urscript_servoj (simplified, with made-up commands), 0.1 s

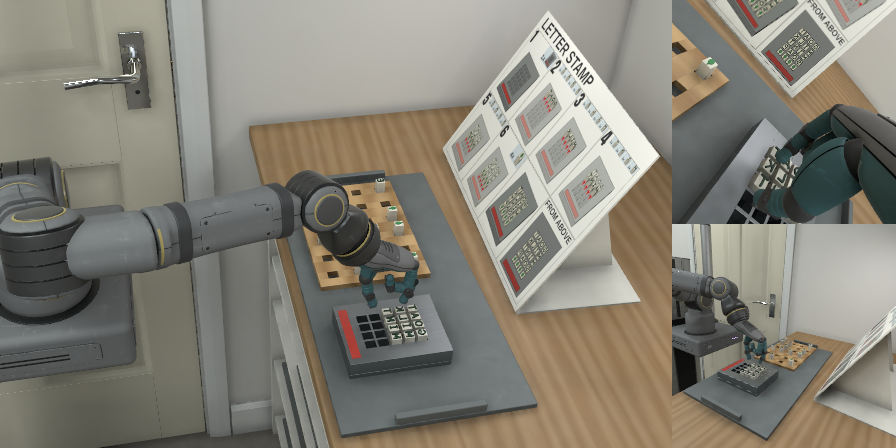R joints 87 67 90 105 97 -49 -154, 520 -165 67, 0 0 -100, 100 -3 0, 18, tips 12 17 104, 13 60 105, 5 36 55. Torso joints 533. Base. Camera 231 -1017 913, 19 76 -63, 98 -22 3
servoj([1.5121, 1.1739, 1.5647, 1.8398, 1.6936, -0.8589, -2.6961])
rq_move(198)
set_thumb([0.012, 0.017, 0.104])
set_index([0.013, 0.060, 0.105])
set_middle([0.005, 0.036, 0.055])
set_torso([0.533])
set_base([0.000, 0.000, 0.0000])

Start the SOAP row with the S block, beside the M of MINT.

servoj([1.4456, 1.1216, 1.5672, 1.8771, 1.6691, -0.8623, -2.5671])
set_thumb([0.012, 0.018, 0.104])
set_index([0.013, 0.061, 0.105])
set_middle([0.005, 0.036, 0.060])
set_base([0.000, 0.000, 0.0003])
